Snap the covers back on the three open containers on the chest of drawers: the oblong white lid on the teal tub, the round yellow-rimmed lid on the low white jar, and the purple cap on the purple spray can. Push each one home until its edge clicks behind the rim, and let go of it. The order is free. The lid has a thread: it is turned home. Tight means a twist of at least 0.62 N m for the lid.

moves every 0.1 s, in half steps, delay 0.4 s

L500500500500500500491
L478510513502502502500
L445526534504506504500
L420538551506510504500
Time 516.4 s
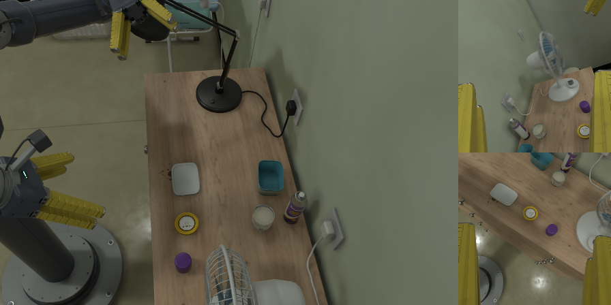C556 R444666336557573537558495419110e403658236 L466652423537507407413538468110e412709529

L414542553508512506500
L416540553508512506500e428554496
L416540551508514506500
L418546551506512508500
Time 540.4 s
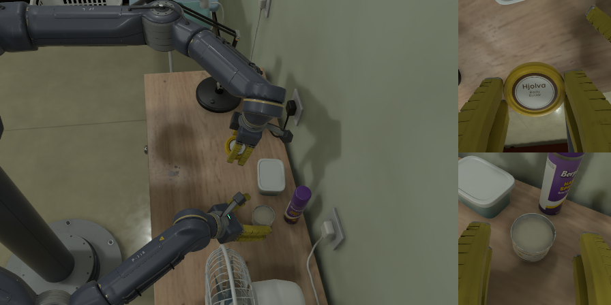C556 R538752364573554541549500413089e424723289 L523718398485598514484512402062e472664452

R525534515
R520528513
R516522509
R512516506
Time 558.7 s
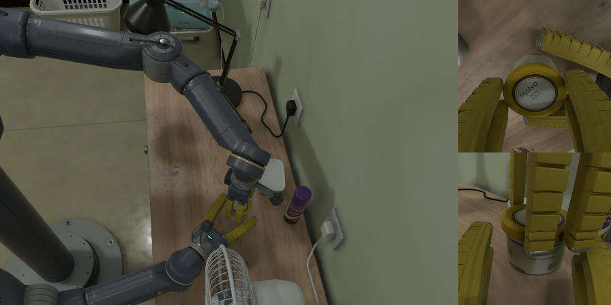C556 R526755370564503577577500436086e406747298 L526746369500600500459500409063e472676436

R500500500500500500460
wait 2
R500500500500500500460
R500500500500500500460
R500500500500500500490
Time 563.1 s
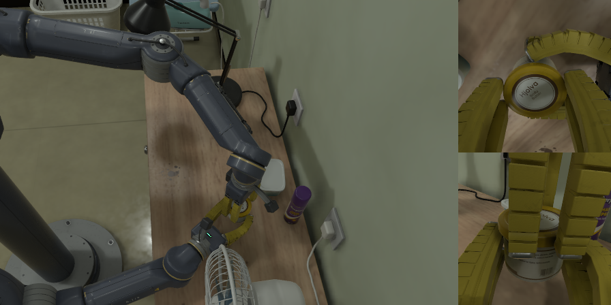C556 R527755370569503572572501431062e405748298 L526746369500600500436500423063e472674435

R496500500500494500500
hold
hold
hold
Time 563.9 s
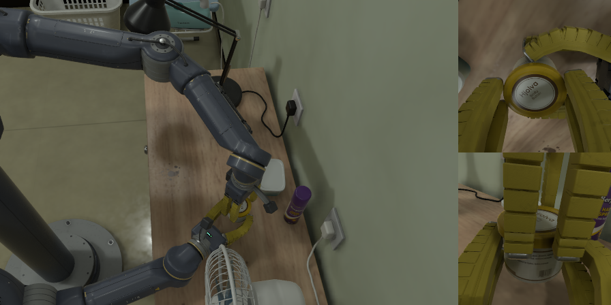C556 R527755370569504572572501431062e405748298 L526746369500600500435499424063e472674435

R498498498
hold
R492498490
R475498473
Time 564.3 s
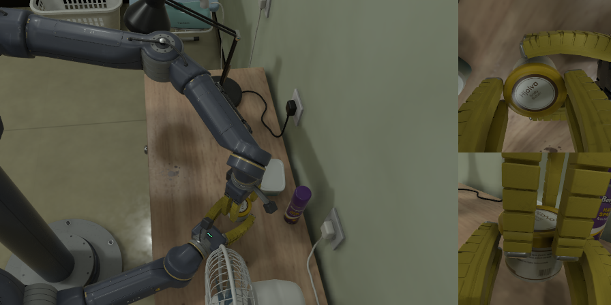C556 R527755370567504574574501433089e406747297 L526746369500600500433500426063e472674435

R458496449
R444492434
R434484432494498504500 L506502500500496500500
R428472436488498508500 L520504499500494500500
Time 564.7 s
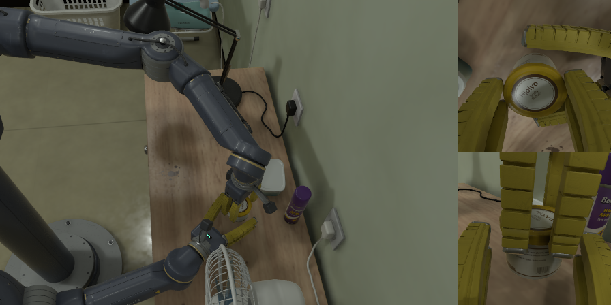C556 R523755366567504575575501433089e404748294 L526746369500600500433500426063e472674435

R432460446484496513500 L532510497500490500500
R439456460481494517500 L540514495500488500500
R445456470481494519500e512384392 L540518497502488498500
R451462474483494517500e505410424 L536526497502490498500
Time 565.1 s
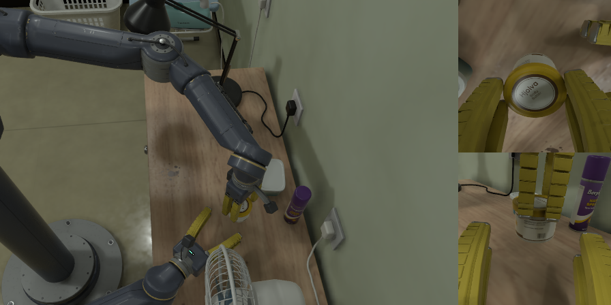C556 R511751354566509574575500433089e394745273 L528747369500600500435499424063e472675434

R459470481484494513500 L528532497500490498500
R480482491490496508500 L518534497
L508530500500496498500
R500498502 L502524500
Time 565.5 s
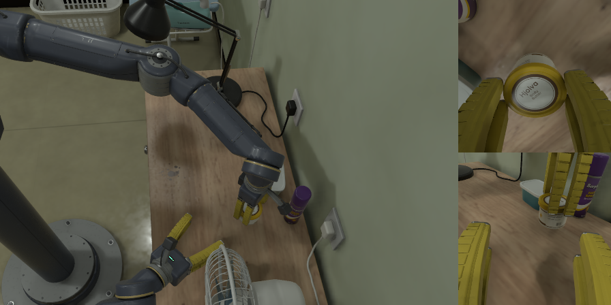C556 R498742346562528574577500436089e394723250 L536752368499600500442500419063e470678423

L500518500500498500521
hold
hold
R500500500 L500502500
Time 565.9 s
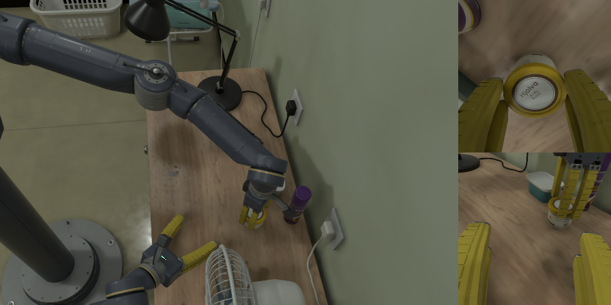C556 R497741345560532574577501437089e394719247 L538757368500600500444500417063e469682417

hold
hold
hold
hold
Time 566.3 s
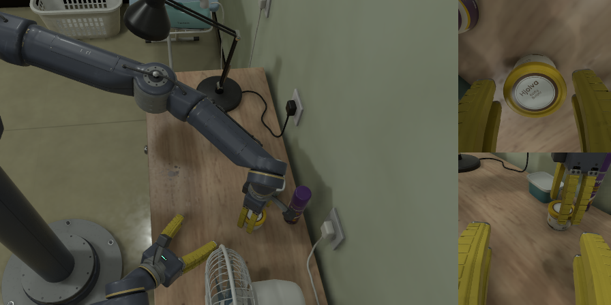C556 R497741345560531574578501437089e394719247 L538758368500600500445500417084e468683417

L498484500
L496466500
L492448500498502498500
L486438500496506496500
L476432499492512490500
L464430495488518486500
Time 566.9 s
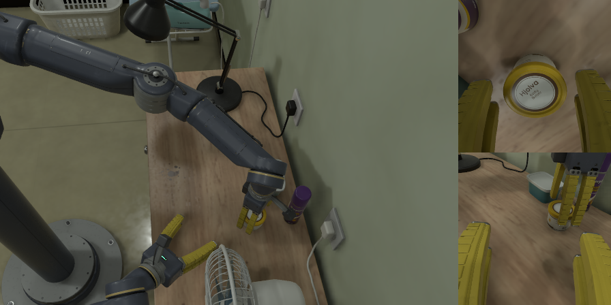C556 R497741345560531574578501437089e394719247 L538756368500600500445500417084e469681419

L456432494485522484500
L456434492485524484500
L462444493486520486500
L470454495488516488500
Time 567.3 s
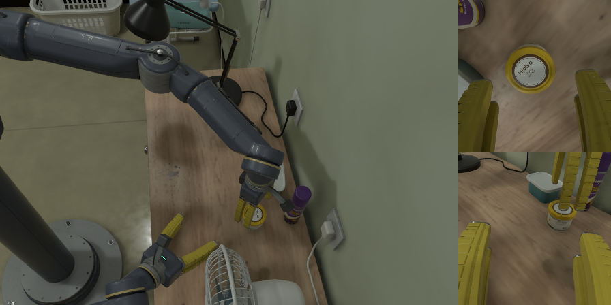C556 R497741345560531574578501437089e394719247 L534744368505600496440500420084e472673435

L480474497
L492490498498504500500
Le500508500
hold
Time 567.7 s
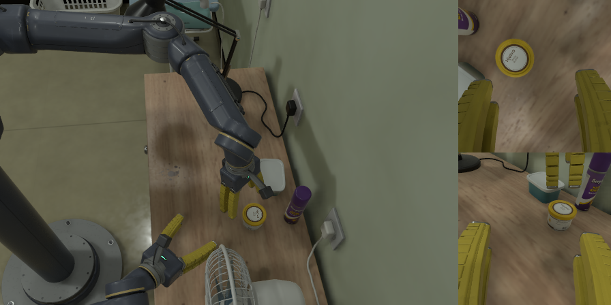C556 R497741345560531574578501437089e394719247 L524730366516597483427500431084e472668451

L500502500500500500500
hold
hold
hold
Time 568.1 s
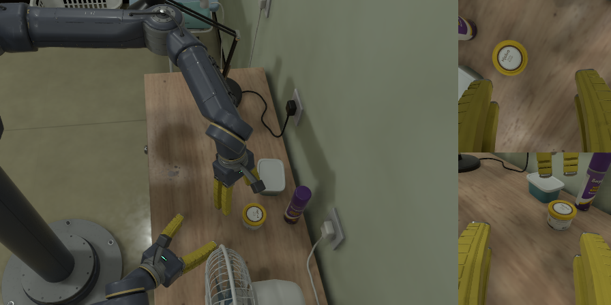C556 R497741345560531574578501437089e394719247 L523728366516597482426500433084e472668452

hold
hold
hold
hold
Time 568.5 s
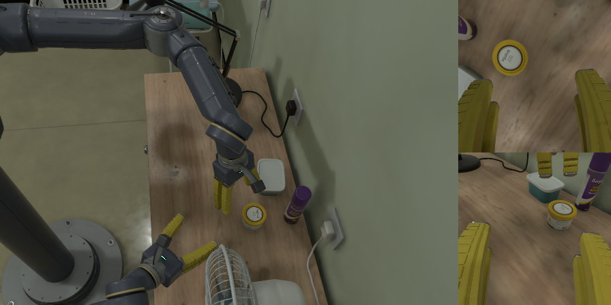C556 R497741345560531574578501437089e394719247 L523728366516597482426500433084e472668452

hold
hold
hold
hold
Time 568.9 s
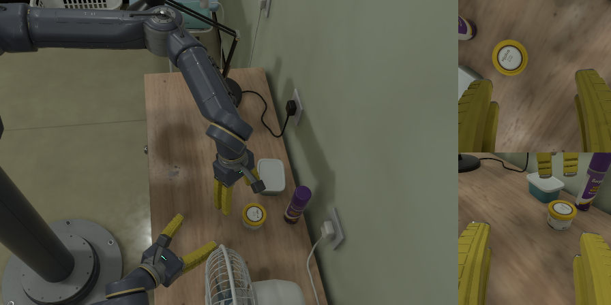C556 R497741345560531574578501437089e394719247 L523728366516597482426500433084e472668452

done
